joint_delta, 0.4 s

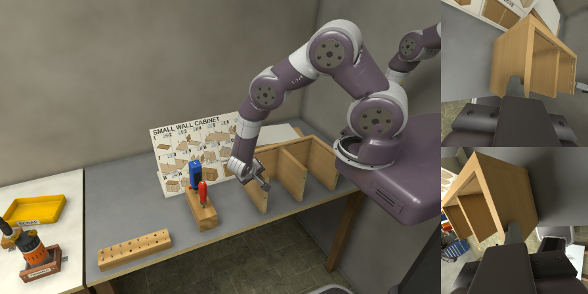R joints 7 40 71 63 93 33 -88, 402 -108 968, 18 52 -83, -12 -83 -55, 0. L joints 41 44 76 51 81 44 -112, 399 276 970, 45 -52 -73, -5 -83 56, 0. Torso joints 966. Base. Camera -299 679 1659, 77 -29 -57, -36 -93 -2

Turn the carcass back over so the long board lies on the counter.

R489461433573422505607500 L475425482568468504579500 B500500500
